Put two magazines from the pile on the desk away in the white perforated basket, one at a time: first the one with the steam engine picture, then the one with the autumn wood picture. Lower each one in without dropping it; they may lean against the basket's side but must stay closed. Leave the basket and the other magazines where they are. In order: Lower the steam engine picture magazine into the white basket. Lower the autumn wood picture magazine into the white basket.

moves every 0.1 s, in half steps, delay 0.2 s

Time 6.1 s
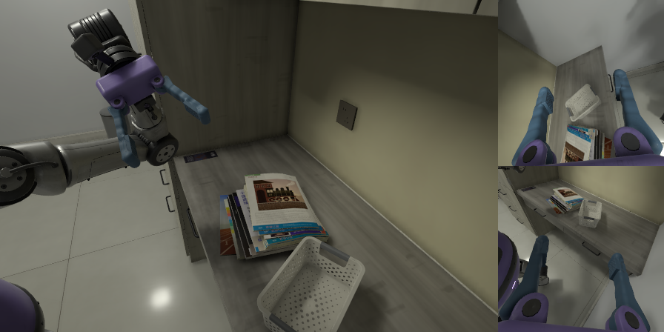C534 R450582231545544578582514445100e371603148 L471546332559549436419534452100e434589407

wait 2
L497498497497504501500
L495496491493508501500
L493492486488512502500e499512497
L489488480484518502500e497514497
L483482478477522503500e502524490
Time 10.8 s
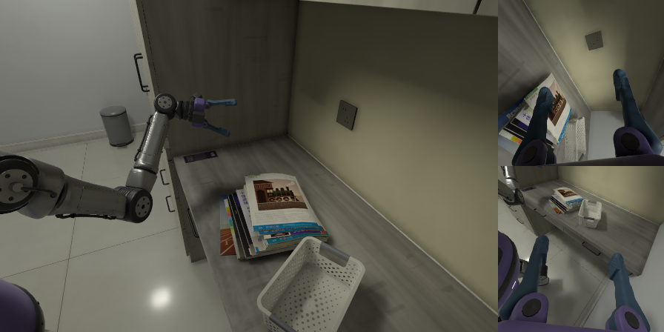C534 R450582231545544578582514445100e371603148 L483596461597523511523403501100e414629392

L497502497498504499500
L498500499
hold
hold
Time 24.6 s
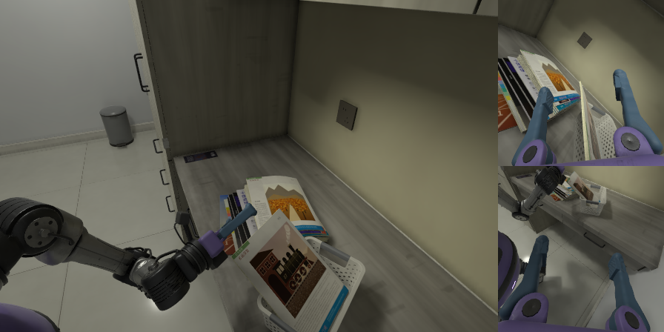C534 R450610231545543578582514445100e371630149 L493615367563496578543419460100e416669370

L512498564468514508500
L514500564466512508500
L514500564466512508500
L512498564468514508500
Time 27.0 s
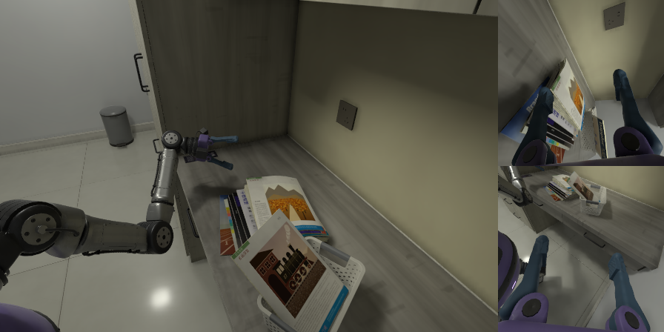C534 R450610231545543578582514445100e371630149 L485626454598520501520402500100e426656385

L533536503497502503460
L545550506497504503460
L550556506497504503500
L553558507496502505460
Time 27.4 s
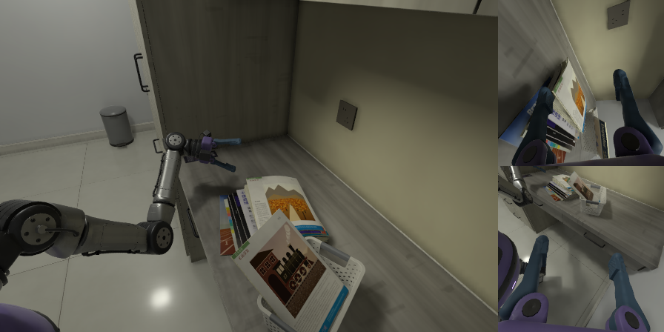C534 R450610231545543578582514445100e371630149 L487628455598521500521402501100e426656385

L554558505496502505465e514492497
L553552503497502503500e519490497
L549542497498502504500
L541528489499500502500
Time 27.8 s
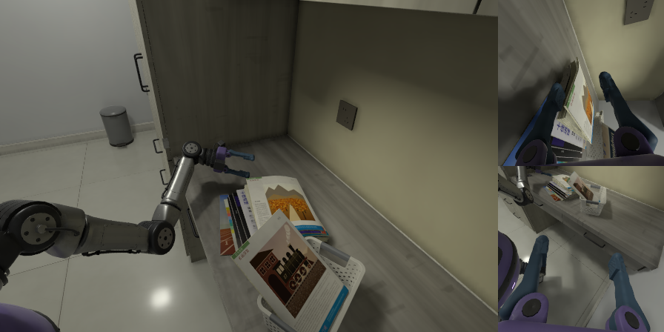C534 R450610231545544578582514445100e371630149 L500642456597524496524403503060e428655385

L533512483
L527506481
L524502484
L513502490
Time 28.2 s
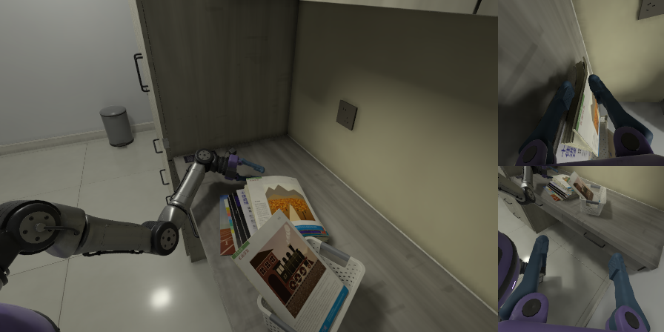C534 R450610231545544578582514445100e371630149 L509649454597525495525403504026e431654383

hold
L500500500
hold
L500500500500500500474
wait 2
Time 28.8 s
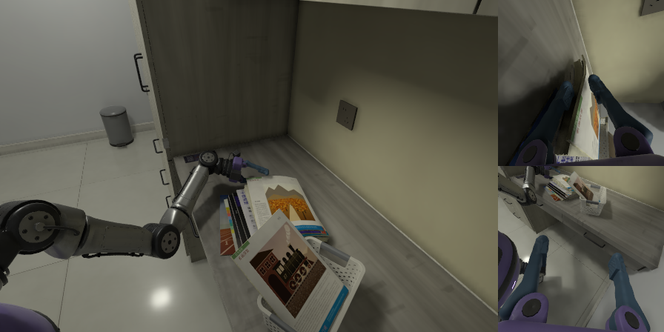C534 R450610231545544578582514445100e371630149 L512649452597525495525403504026e432654382

hold
hold
hold
hold
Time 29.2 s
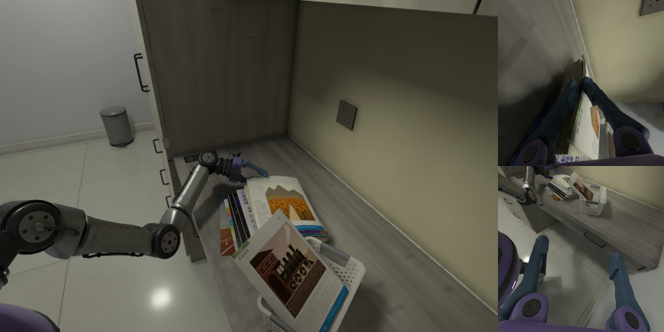C534 R450610231545544578582514445100e371630149 L512649452597525495525403504005e432654382

hold
L501486498507502499500
L502470496513502495500
L500452496522502490500
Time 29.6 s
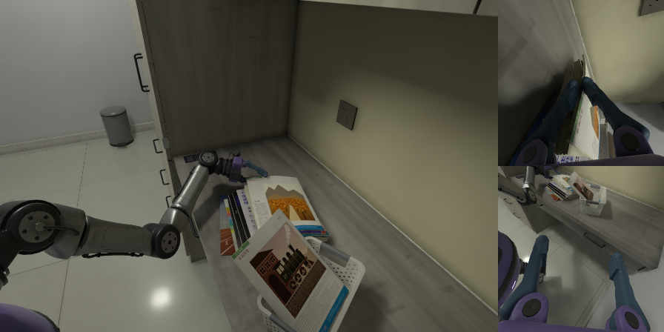C534 R450610231545544578582514445100e371630149 L512649452597524495525403503004e432654382

L500444494527504487500
L500440494527504487500e509496499
L500440494527504487500e510494498
L499438491529502488500
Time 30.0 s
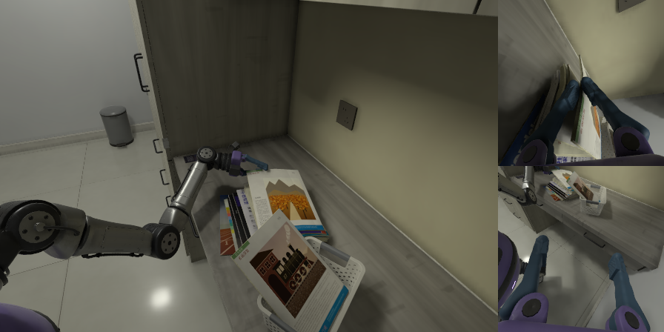C534 R450610231545544578582514445100e371630149 L513638451598518497518403486004e432655381

L498434490531502489500
L494432489534500492500
L491432485534496497500e477506514
L488430482534492501500e480506511
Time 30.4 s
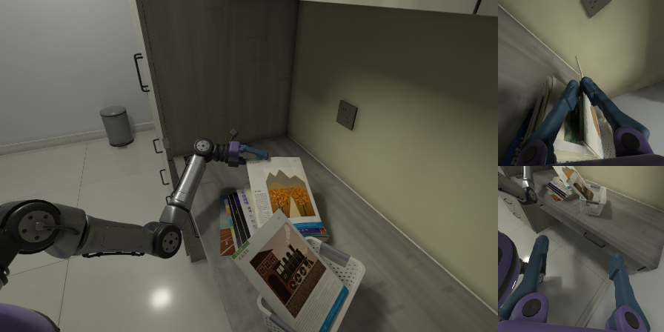C534 R450610231545544578582514445100e371630149 L512624449599511498510407464004e433654382

L487430479533490503500e496498505
L485430479534488506500e500496506
L486434477534488508500e495496511
L490438472532486507500e493496512
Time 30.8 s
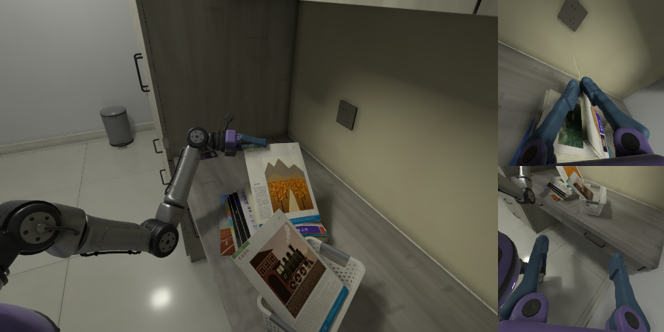C534 R450610231545544578582514445100e371630149 L510609445599512508515420442004e430654384

L494442467532484507500e492496508
L496450462531482509500e495496507
L499454456528480510500
L502458453526478511500
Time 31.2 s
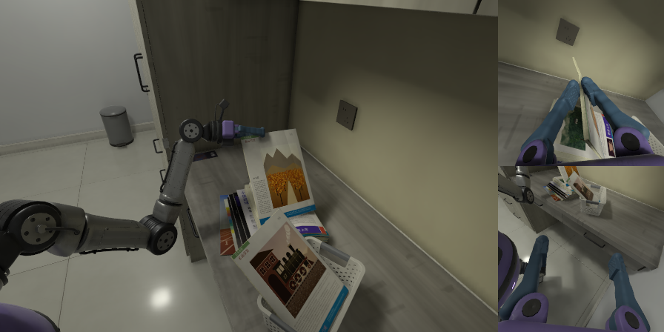C534 R450610231545544578582514445100e371630149 L508597439597515521525436428004e429653386

L503458451526478511500
L506450448528480512500
L512438446528482512500e519456532
L516422446524488510500e530434538
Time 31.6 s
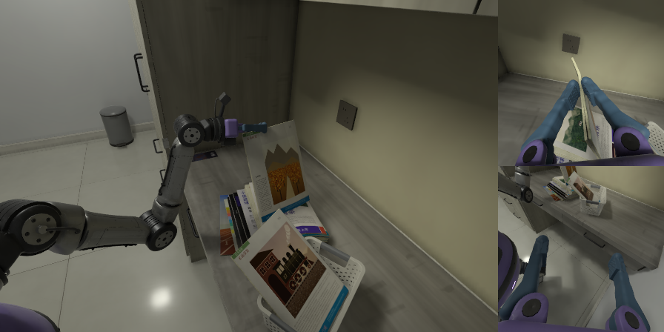C534 R450610231545544578582514445100e371630149 L508587428589516542545458421004e428651389

L522412446520494508500e530412547
L526406452518498508500e526394552
L527408457516502509500e519386549
L522420464510504506500e506392542
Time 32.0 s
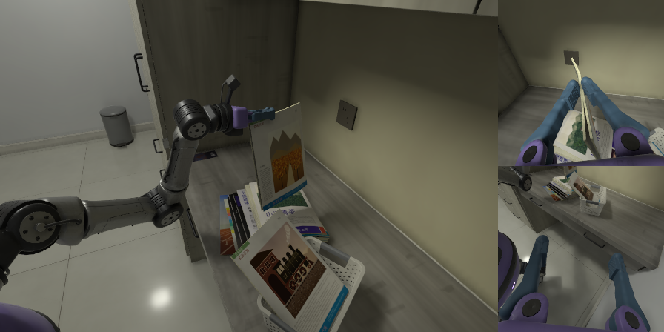C534 R450610231545544578582514445100e371630149 L512572417584515552554475420004e434636398

L517436470507502503500e498408532
L517444470507502503500e488406530
L516460466506502502500e496424516
L513484458504498502500e528474486
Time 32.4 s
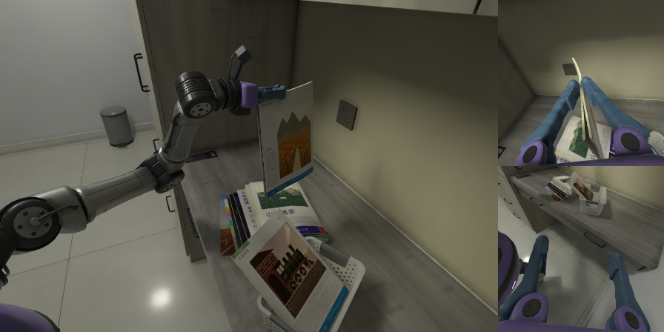C534 R450610231545544578582514445100e371630149 L517553408583515554556486418004e436613407

L516500446502496501500
L520504437503496499500
L521510424503494499500
L523518408502492501500
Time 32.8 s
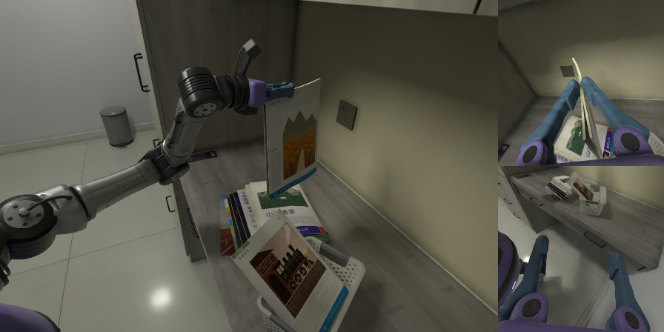C534 R450610231545544578582514445100e371631149 L520550400581515556558489419004e440604406

L527524399502492501500
L527524399504492502500e563516416
L525524404504492502500e558512414
L526524407502492501500
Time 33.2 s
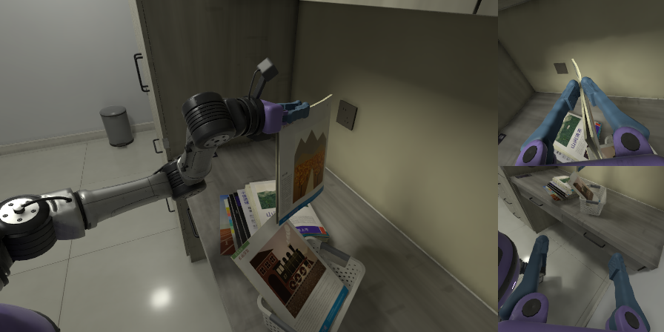C534 R450610231545544578582514445100e371631149 L526555378577515562563491423004e455606392

L524524410503492499500
L523524414504494502500
L521524418504496502500
L523524419502496501500
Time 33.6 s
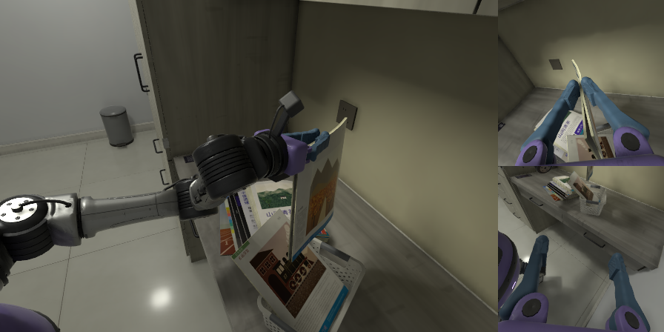C534 R450610231545544578582514445100e371631149 L531560358573515567568493427004e466608374

L523524419502496501500
L522522422502496501500
L518518436502496501500
L512514455
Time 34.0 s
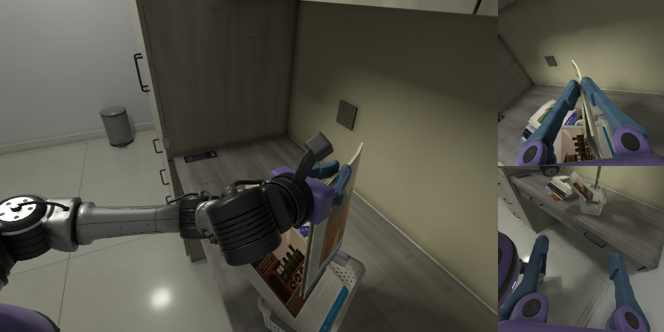C534 R450610231545544578582514445100e371631149 L536566340570514570571496430004e471609359

L506506476
hold
hold
L499500502502500501500
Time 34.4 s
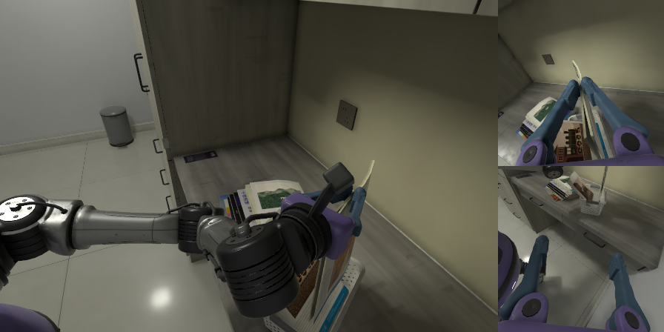C534 R450610231545544578582514445100e371631149 L538568331569514571572496431004e473608350

hold
hold
L500520500500498500500
L501544498501494498500
L500558500502494496500
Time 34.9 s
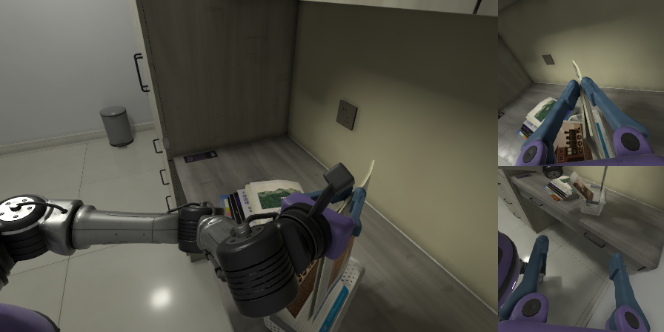C534 R450610231545544578582514445100e371631149 L538568332569514571572497431004e473608350

L494560504500496496500
L488556508496498494500
L485554509494500493500
L478552517492500488500e478552521
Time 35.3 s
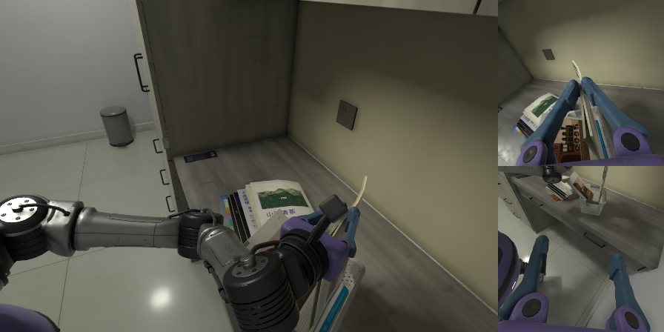C534 R450610231545544578582514445100e371631149 L538580332567513573574495433004e471615352

L468546524489500485500e473560523
L460536529486500481500e471554529
L456526532485498479500e470548531
L456524534485498479500e466552525
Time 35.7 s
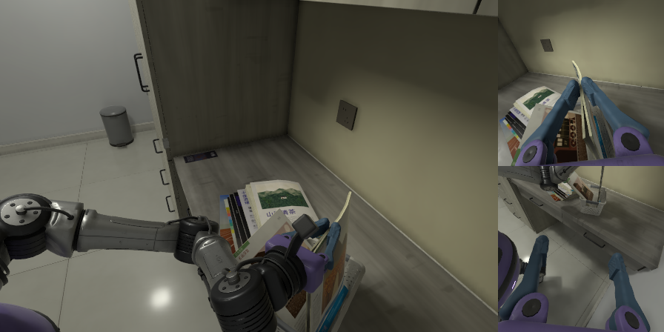C534 R450610231545543578582514445100e371630149 L534590335568512572573487433004e466626358

L456526534484498480500e460562512
L456526532484498480500e455568505
L457528530485498479500e450568501
L457530530485498479500e443570496
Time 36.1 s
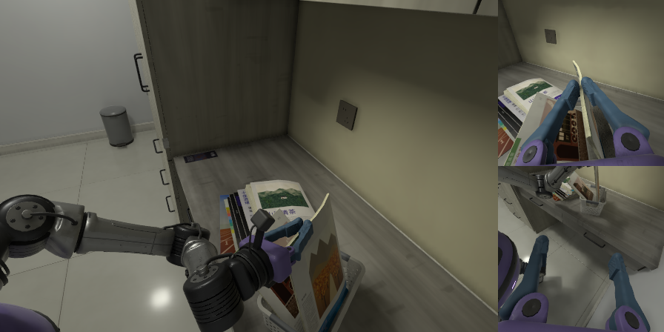C534 R450610231545544578582514445100e371630149 L523597343570509571569465436004e458639363

L459532531484498480500e438570492
L459534531484498480500e432568487
L460536529487500479500e425564488
L462536528487500479500e429550503
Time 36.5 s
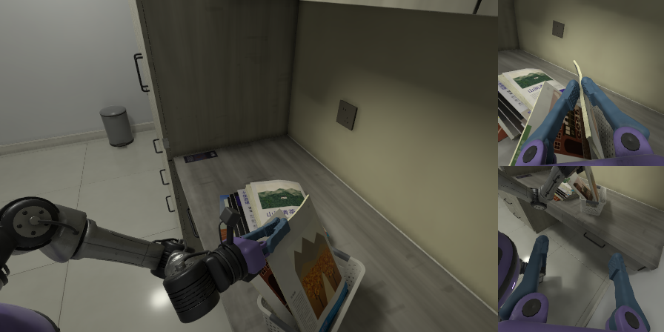C534 R450610231545544578582514445100e371630149 L514604350571507570562447442004e446654363

L462536528486498481500e438532520
L468532524487498484500
L475526518489498485500
L482520512492500488500
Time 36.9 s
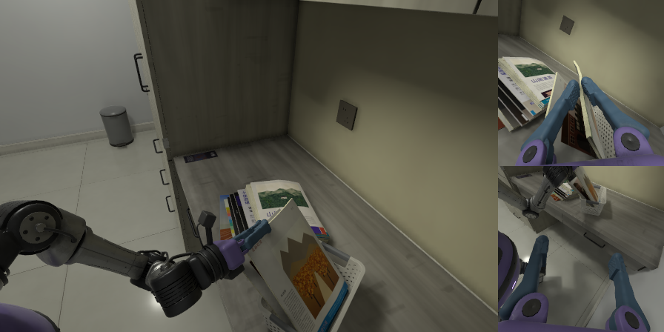C534 R450610231545544578582514445100e371630149 L505612356572503569553432449004e430665364

L485516509494500493500
L491508505497500497500
L497502501
hold
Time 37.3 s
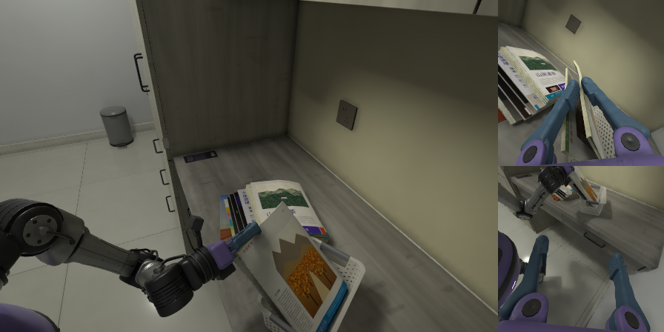C534 R450610231545544578582514445100e371630149 L501617359572501569546424454004e422668367

hold
L500500500500500500515
hold
hold
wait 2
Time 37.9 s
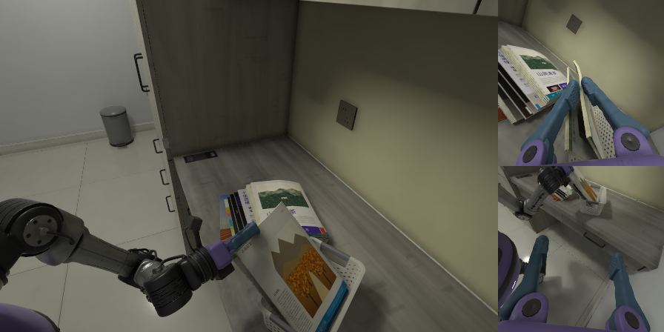C534 R450610231545544578582514445100e371630149 L501617359572501569546424454004e421668368

hold
L497500503
L490496509
L484492513
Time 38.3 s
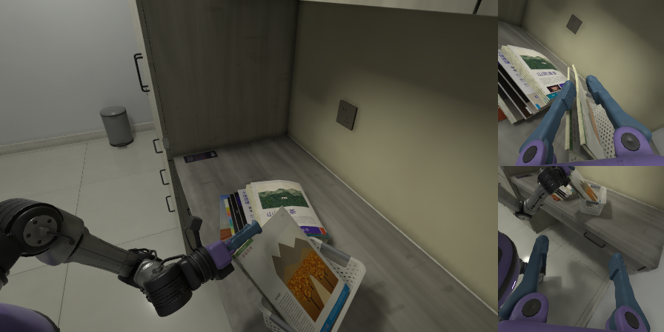C534 R450610231545544578582514445100e371630149 L500617359572501569546424454019e421668368

L480492516
L480492518
L480490516
L485492511
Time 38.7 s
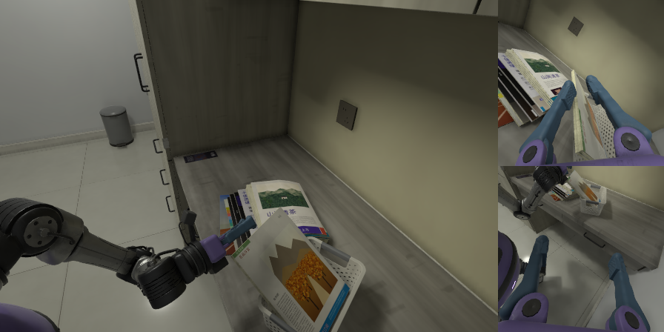C534 R450610231545543578582514445100e371630149 L497616362572501569546424454019e419668370

L493496506
hold
hold
hold
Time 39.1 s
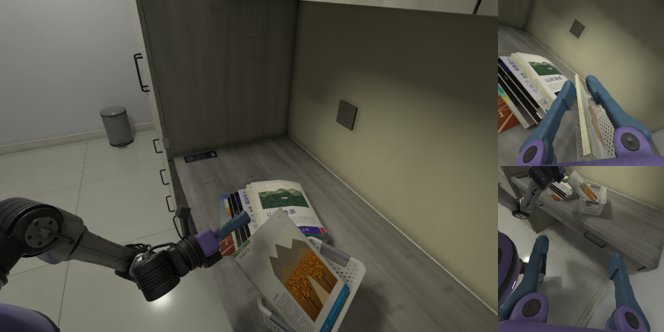C534 R450610231545544578582514445100e371630149 L494614365572501569546424454019e417668372

L506480496500500500540
L512458492499500502540
L514440493495502507540
L510430496488506512540e586482430
L504434502483508521540e593476402
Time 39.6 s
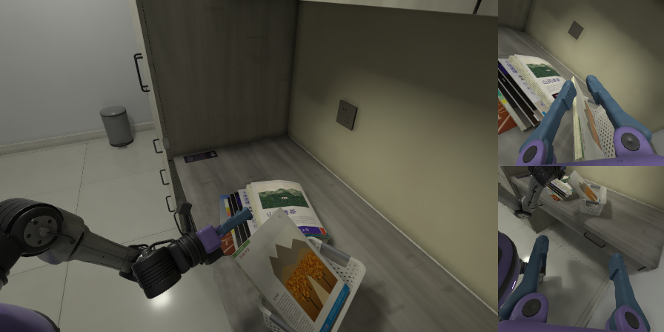C534 R450610231545544578582514445100e371630149 L496610364572502569546424454025e422666370

L498446506480510526538e591462406
L495454507480512526500e589444416
L494454508480512526500e586430404
L494456508481512525500e577416367
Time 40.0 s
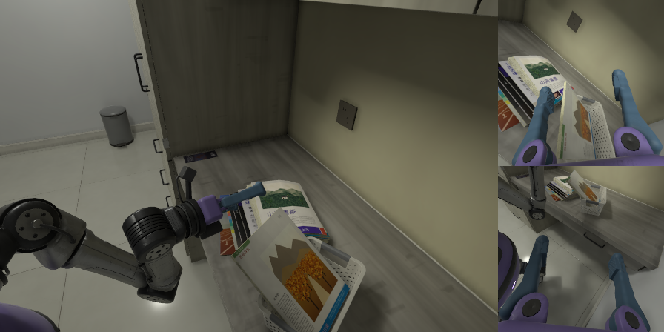C534 R450610231545544578582514445100e371630149 L497596364574521564555426460100e442660352

L496460505482510523500e560404352
L497470503486506518500e538410384
L497478503493504512500e520432430
L497490503497502507500e509466467
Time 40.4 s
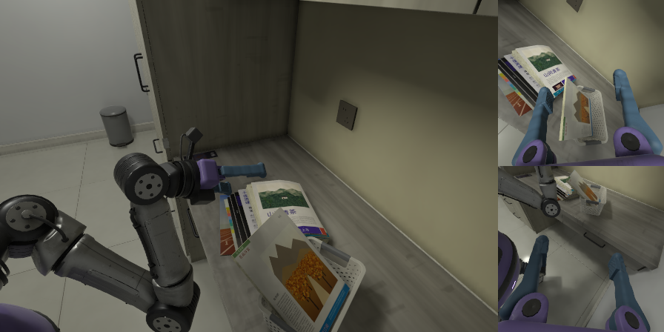C534 R450610231545544578582514445100e371631149 L496587365574544552565432465100e459642325

Le503488488
hold
hold
hold
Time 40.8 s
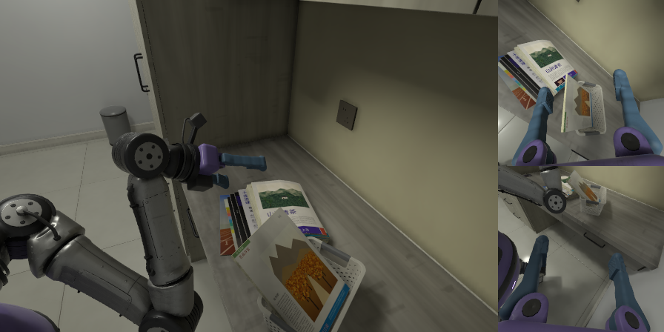C534 R450610231545544578582514445100e371631149 L495584366572550548568435466100e462632315

hold
hold
hold
hold
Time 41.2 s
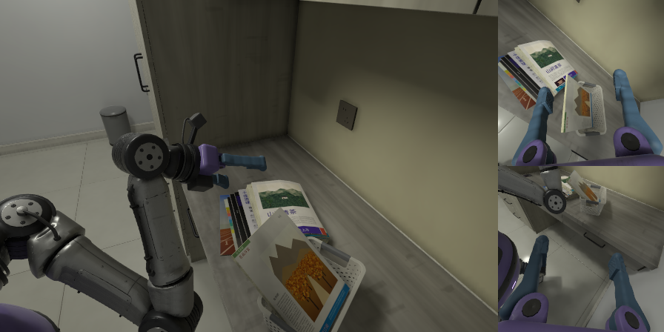C534 R450610231545544578582514445100e371630149 L495584366572550548568435466100e462632315

hold
hold
hold
hold
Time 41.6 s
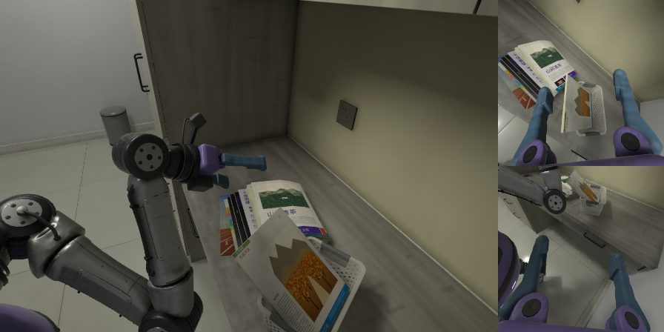C534 R450610231545544578582514445100e371631149 L495584366572550549568435466100e462632315

done
